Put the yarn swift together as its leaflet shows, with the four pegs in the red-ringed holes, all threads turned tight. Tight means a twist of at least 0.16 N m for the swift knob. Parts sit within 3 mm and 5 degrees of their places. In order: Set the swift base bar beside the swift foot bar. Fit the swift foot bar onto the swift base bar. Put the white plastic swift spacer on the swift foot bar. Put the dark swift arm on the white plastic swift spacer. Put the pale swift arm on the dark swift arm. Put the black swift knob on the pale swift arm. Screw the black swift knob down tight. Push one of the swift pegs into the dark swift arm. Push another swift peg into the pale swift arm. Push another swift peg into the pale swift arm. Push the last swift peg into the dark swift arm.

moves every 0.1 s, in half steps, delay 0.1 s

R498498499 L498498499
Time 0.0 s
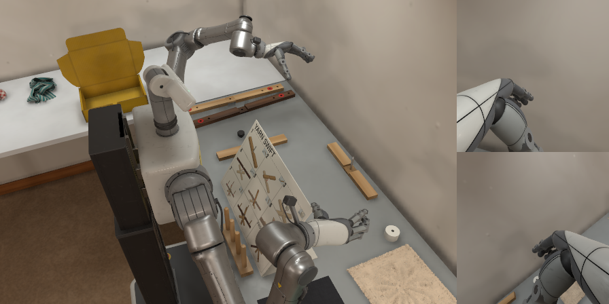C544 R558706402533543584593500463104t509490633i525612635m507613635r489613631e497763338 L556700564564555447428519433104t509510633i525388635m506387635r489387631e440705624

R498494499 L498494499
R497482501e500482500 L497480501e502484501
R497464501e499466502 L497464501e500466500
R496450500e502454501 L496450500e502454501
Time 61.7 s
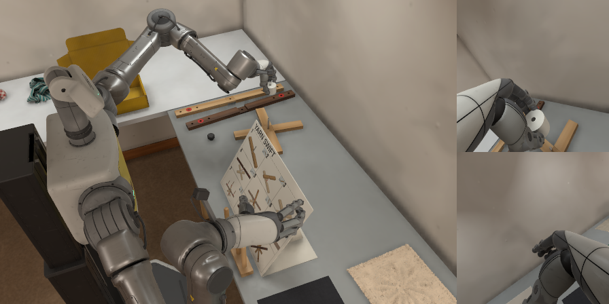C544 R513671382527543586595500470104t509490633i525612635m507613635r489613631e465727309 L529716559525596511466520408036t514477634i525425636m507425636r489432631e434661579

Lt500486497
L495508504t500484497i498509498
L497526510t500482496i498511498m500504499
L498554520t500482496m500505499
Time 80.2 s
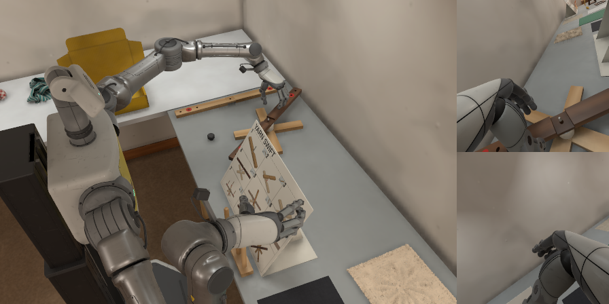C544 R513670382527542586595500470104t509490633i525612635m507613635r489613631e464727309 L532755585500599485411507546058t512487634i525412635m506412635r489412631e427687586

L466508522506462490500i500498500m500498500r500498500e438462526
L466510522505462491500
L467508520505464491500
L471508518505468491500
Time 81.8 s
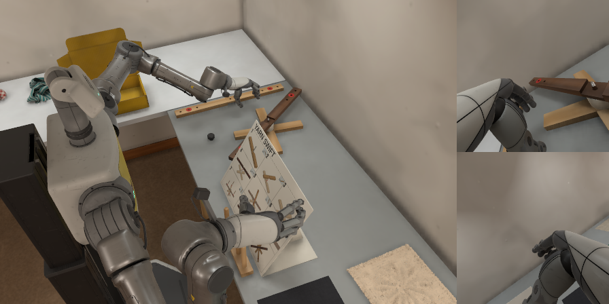C544 R513670382527543586595500470104t509490633i525612635m507613635r489613631e465727309 L509763603525596513418528449065t512490634i525409635m506409635r489408631e390699595

L468512523499460497500e504516498
L468510523498460496500e501510498
L470510524497462498500
L470510524496462500500
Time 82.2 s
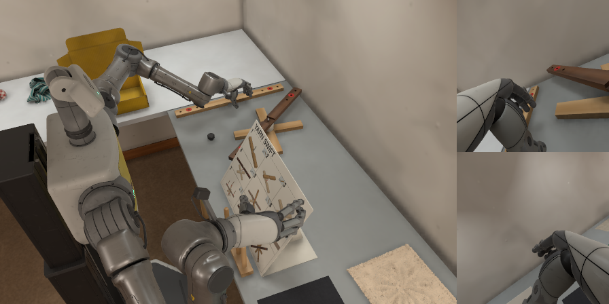C544 R513670382527543586595500470104t509490633i525612635m507613635r489613631e465727309 L502766608523596518437529428065t512490634i525409635m506409635r489408631e390701594

L470510524493462500500
L469512526492462502500
L469510526492462502500
L470510524490462501500
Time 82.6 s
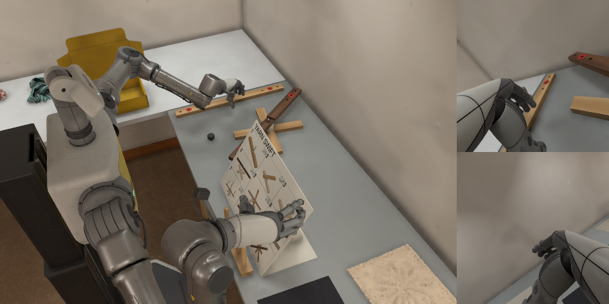C544 R513670382527543586595500470104t509490633i525612635m507613635r489613631e465727309 L496768613518597518460524412065t512490634i525409635m506409635r489408631e390704594

L468512523490462501500
L469510526490462501500e515508498
L469510526490462501500e513504498
L470510524490462501500e515506498
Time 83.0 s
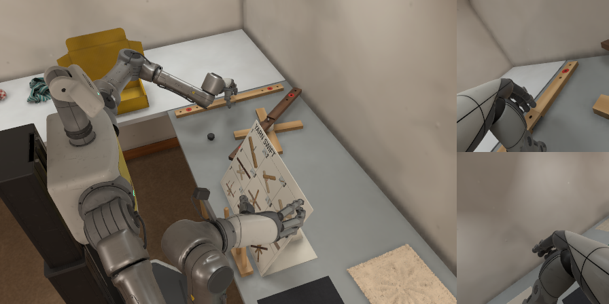C544 R513670382527543586595500470104t509490633i525612635m507613635r489613631e465727309 L490771618514598515486517403065t512490634i525409635m506409635r489408631e392705594

L468510523490462501500
L470508524490462501500
L470510524490462501500
L471510522490466501500
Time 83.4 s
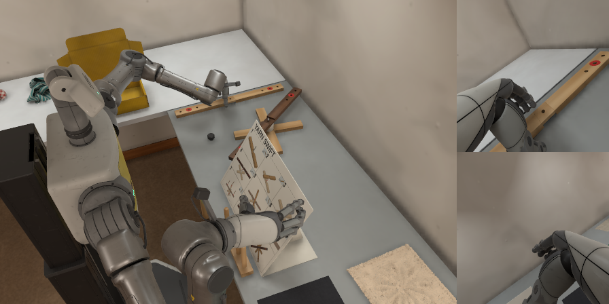C544 R513670382527543586595500470104t509490633i525612635m507613635r489613631e465727309 L484773623511599512510511401065t512490634i525409635m506409635r489408631e393706593

L474508520493470500500
L481504512495478501500
L490500506
hold
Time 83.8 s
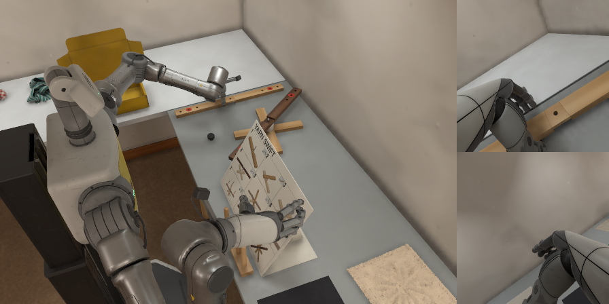C544 R513670382527543586595500470104t509490633i525612635m507613635r489613631e465727309 L479775627509599507532504406065t512490634i525409635m506409635r489408631e395708593

hold
hold
L500512500t501496500i500503500m500503500r500503500
L499524502t501494500i500505500m500505500r500505500
L499524502503500499500i500505500r500505500
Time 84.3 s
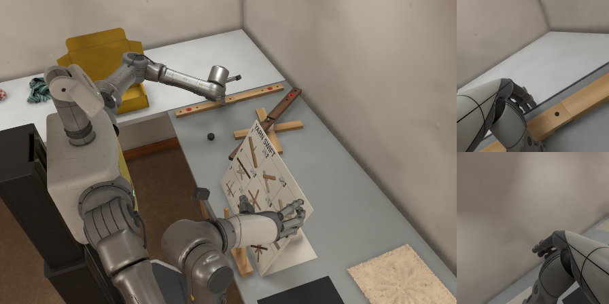C544 R513670382527543586595500470104t509490633i525612635m507613635r489613631e465727309 L479777627508599507532504406061t512488634i525411635m506410635r489410631e396709592

L500516500t501496500i500505500m500505500r500505500
L499508497t501496500i500505500m500505500r500505500
L498502499i500505500m500505500r500505500
Lt500497500i500505500m500505500r500505500
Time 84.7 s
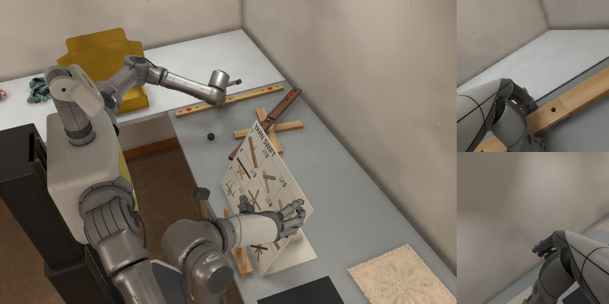C544 R513670382527543586595500470104t509490633i525612635m507613635r489613631e465727309 L479780627508599509532505406049t513482634i525417635m506417635r489416631e396711592

Lt501497500i500505500m500505500r500505500
Li500505500m500505500r500505500
Lt501496500i500505500m500505500r500505500
Li500501500m500505500r500505500
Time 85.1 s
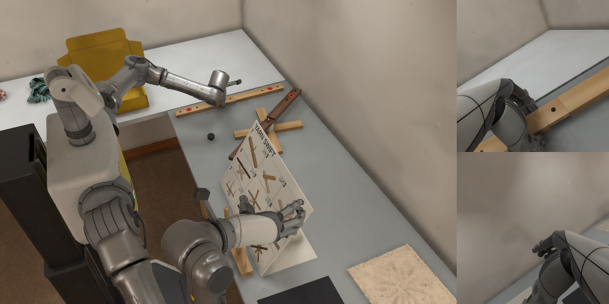C544 R513670382527543586595500470104t509490633i525612635m507613635r489613631e465727309 L479780627508599509533505406040t514480634i525423635m506423635r489423631e396711592

L498498499t501497501i500499500m500505500r500505500
Lt500493499i500505499m500501499r500501500
L498496499t502476494i499514496m500505497r500504499
L498496499t504461487i498522494m500510496r500506498
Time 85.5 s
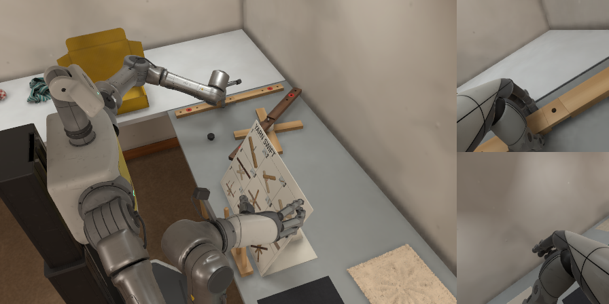C544 R513670382527543586595500470104t509490633i525612635m507613635r489613631e465727309 L479780627508599509532505406036t514477634i525426635m506425635r489425632e396711592

L498492499t504459485i497523493m500512496r500507498
L498478499t504458484i497524492m500514496
L498460499t505458484i498524492e501476505
L499434497t504458484
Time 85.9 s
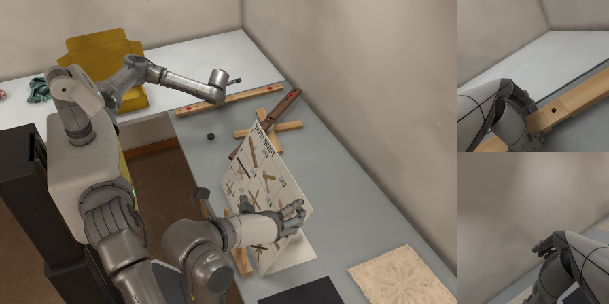C544 R513670383527543586595500470104t509490633i525612635m507613635r489613631e465727309 L479776627508599509532506406034t514476634i524426635m506426635r489426631e395708592

L501410494498502499500t504458483
L510396487498506499500t505457483
L517394480500512500500t505457483
L527400467500518500500t505457483e507456504
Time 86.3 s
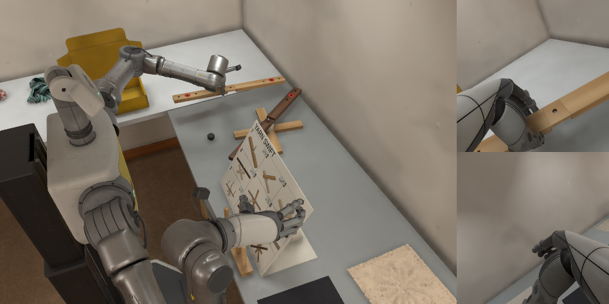C544 R513670383527543586595500470104t509490633i525612635m507613635r489613631e465727309 L481757625509599508528505404034t514476634i525427635m507426635r489426631e394699594

L535406456498524499500t505457483
L543416447498530499500t505457483
L550428439498534499500t505457483
L552448436498536499500t505457483
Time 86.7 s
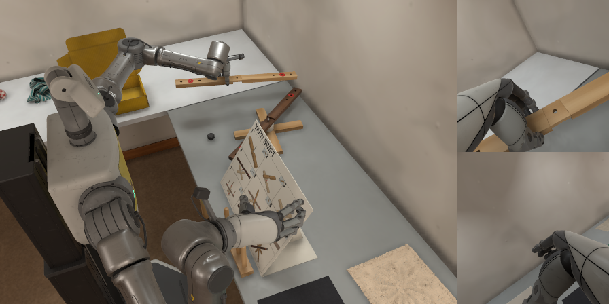C544 R513670382527543586595500470104t509490633i525612635m507613635r489613631e465727309 L490739614510599505507504400034t514476634i525427635m507426635r489426631e397692594

L554462437498536496500t505457483
L554482437498536496500t505457483e528500496
L553500434498536496500t505457483
L552522436499536495500t505457483
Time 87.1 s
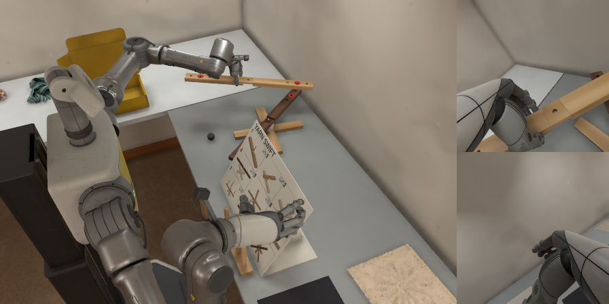C544 R513670382527543586595500470104t509490633i525612635m507613635r489613631e465727309 L502735600512599501481503402034t514476634i525427635m507426635r489426631e403693593

L551540437499536495500t505457483
L551554437499536495500t505457483
L550564439499534495500t505457483
L546570441499532495500t505457483e527546486
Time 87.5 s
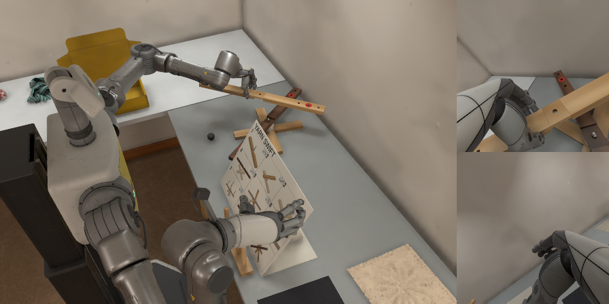C544 R513670382527543586595500470104t509490633i525612635m507613635r489613631e465727309 L514746586514599497456504410034t514476634i525427635m507426635r489426631e409701591

L541568450499528495500t505457483e522540487
L523556469500518496500t505457483
L507540488t505457483
L499520497t505457483
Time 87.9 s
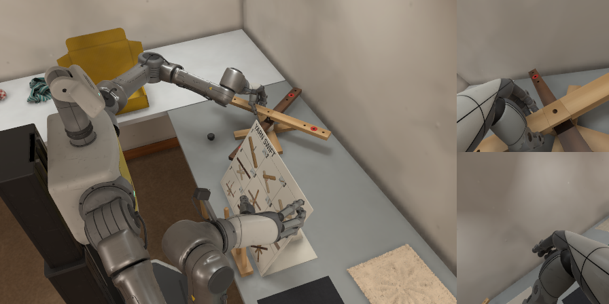C544 R513671382527543586595500470104t509490633i525612635m507613635r489613631e465727309 L520758579515599495444505417034t514476634i526427635m507426635r489426631e412707589

Lt505457483
Lt505457483m499512496
Lt505457483
L498498499499500497500t505457483
L497502501498502496500t505457483
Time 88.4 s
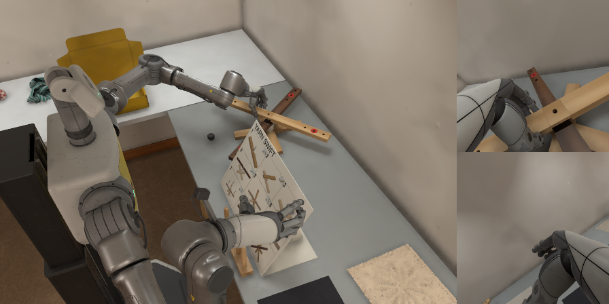C544 R513670382527543586595500470104t509490633i525612635m507613635r489613631e465727309 L520760579516599495444505417034t514476634i525427635m506426635r489426631e412709589

L496504502t505457483
L498506503498502496500t505457483m500512496
L498508503496502495500t505457483i497524491
L498510503t504457483
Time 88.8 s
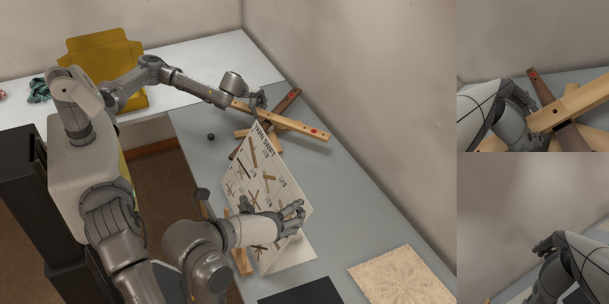C544 R513670382527543586595500470104t509490633i525612635m507613635r489613631e465727309 L520762579518598493443505418034t514476634i525427635m506426635r489426631e410710589

L497510501t504457483
L498510499t504457483
L498510499t504457482
L498506499t504457482
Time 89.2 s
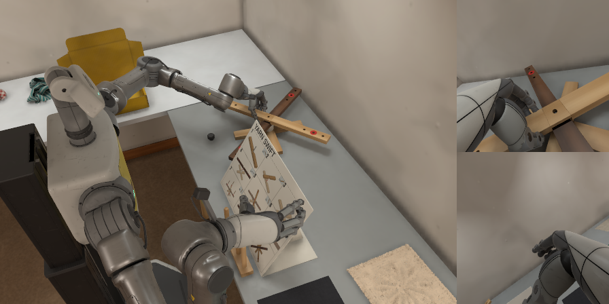C544 R513670382527543586595500470104t509490633i525612635m507613635r489613631e465727309 L520764580518598492443504418034t514476634i525427635m506426635r489426631e410712589

Lt504457483
Lt504457483
Lt504457483
L498496499500500500500t504457483
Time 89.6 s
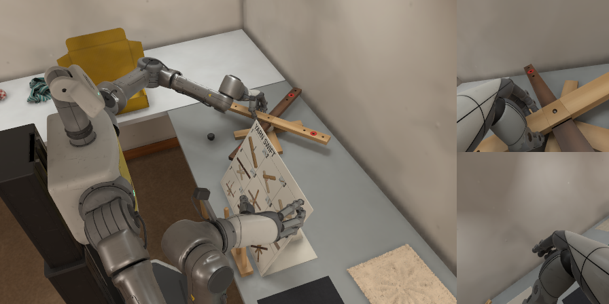C544 R513670382527543586595500470104t509490633i525612635m507613635r489613631e465727309 L520765580518598492443504418034t514476634i525427635m506426635r489426631e410712589

L498494499502500501500t504457483
L501492498502502504500t504457483
L502494497502502504500t504457482
L502498497501500503500t504457482
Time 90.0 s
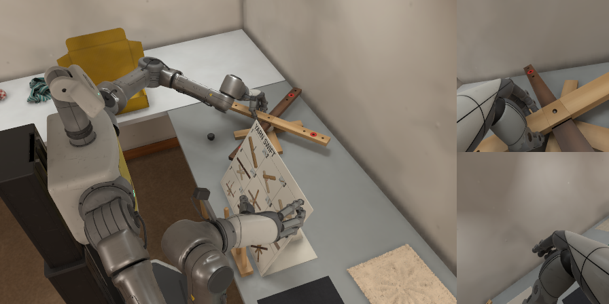C544 R513670382527543586595500470104t509490633i525612635m507613635r489613631e465727309 L521765579516599494442505419034t514476634i525427635m506426635r489426631e412711588

Lt504457482
L498502499500500500500t504457483
L495502501t504457483
L493500503t504457483
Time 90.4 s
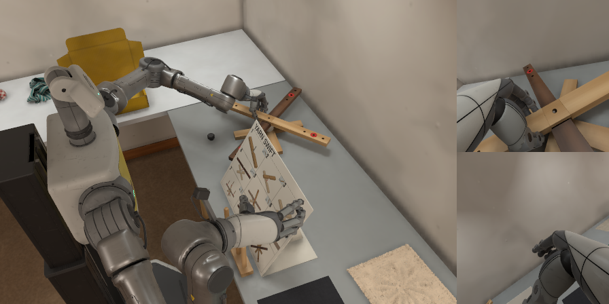C544 R513670382527543586595500470104t509490633i525612635m507613635r489613631e465727309 L521765579515599494442504419034t514476634i525427635m506426635r489426631e412712588

L492500505t504457483
L493498503t504457483
L497498501t504457483
L498498499t504457483
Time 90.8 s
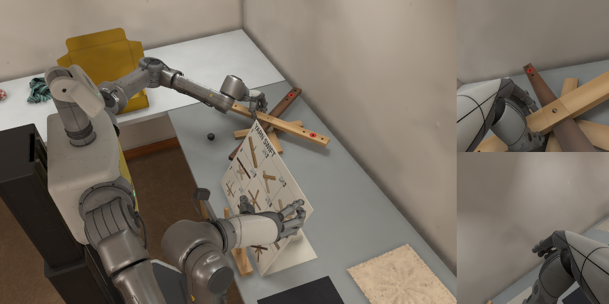C544 R513670382527543586595500470104t509490633i525612635m507613635r489613631e465727309 L520766580515599494442504419034t514476634i525427635m506426635r489426631e412712588

L500498500t504457482
L503496502t504457482
Lt504457483
L500496500t504457482
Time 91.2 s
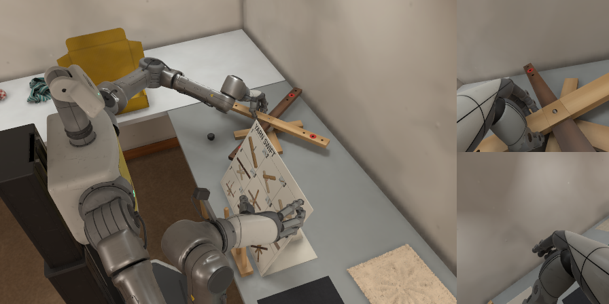C544 R513670382527543586595500470104t509490633i525612635m507613635r489613631e465727309 L521766580515599494442504419034t514476634i525427635m506426635r489426631e412712588

L497498498t504457482
L493498496t504457482
L493498496t504457482
Lt504457483
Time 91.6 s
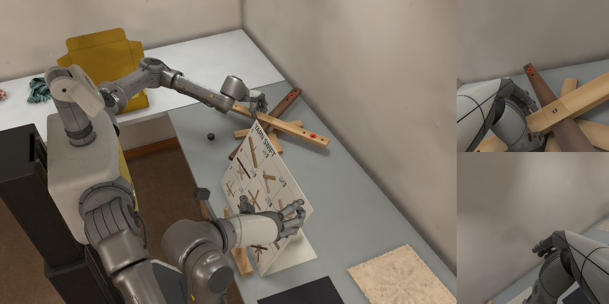C544 R513670382527543586595500470104t509490633i525612635m507613635r489613631e465727309 L520766579515599494442504419034t514476634i525426635m506426635r489426631e412712588

Lt504458483
L498498499t504458483i497525491
L499500502499500497500t504458483
L499500502498500496500t504457483
L496498502t503457483
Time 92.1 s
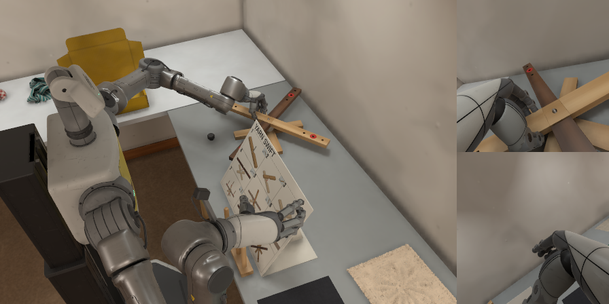C544 R513670382527543586595500470104t509490633i525612635m507613635r489613631e465727309 L520767579516599494442504419034t514476634i524426635m506426635r489426631e411713588

Lt503457483
Lt503457483
Lt503457483
Lt503457482
Lt503457482
Lt503457483
L499498502t503457483
Lt503457482
Lt503457482
Lt503457482
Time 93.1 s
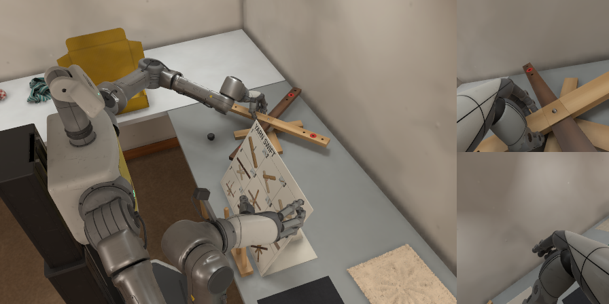C544 R513670382527543586595500470104t509490633i525612635m507613635r489613631e465727309 L520767580516598494442504419034t514476634i524427635m506426635r489426631e411713588

Lt503457482
L497500501t501477494i499513497m500506499r500503499
L497504501499500497500t500499500i500500501m500501500r500501500
L497504501498500496500t500501500i500499500m500499500r500499500
hold
Lt500499499i500499499m500499499r500499500
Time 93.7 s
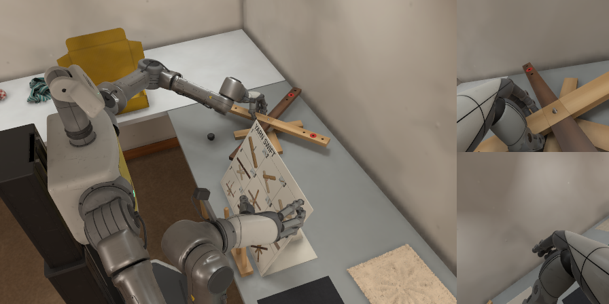C544 R513670382527543586595500470104t509490633i525612635m507613635r489613631e465727309 L520768580518598493442504419038t514479634i524425636m506425635r489425631e410714588

Lt500500499m500499500r500498500
L498492499t500503500i500495500m500495500r500495500
L497482501t499506500i500492500m500492500r500492500
L497474501t499506500i500490500m500490500r500490500e505482503
L498470499t499503500i500495500m500494500r500494500
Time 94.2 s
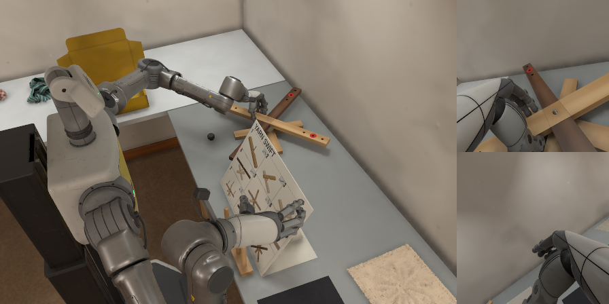C544 R513670382527543586595500470104t509490633i525612635m507613635r489613631e465727309 L520766580518598493442504419049t513483634i524418635m506418635r489418631e410712589

L498476499m500498500
Lt500499500
L497496501
hold
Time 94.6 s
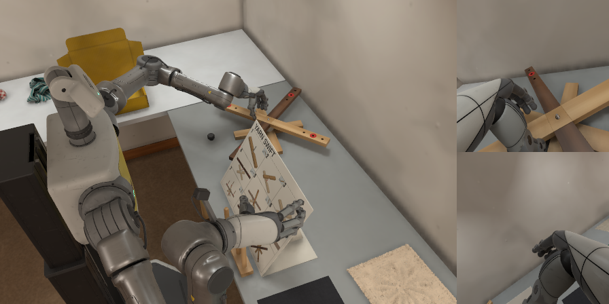C544 R513670382527543586595500470104t509490633i525612635m507613635r489613631e465727309 L520762580518598492442504419054t513484634i524415635m506414635r489414631e410710589

hold
Li500498500
Lt499506502i501492502m500496501r500506498
Lt497515502i501486502m501487501r499525487
Lt497521500i501479500m501479501r500541462
Lt497519497i500482497m500479499r501533453
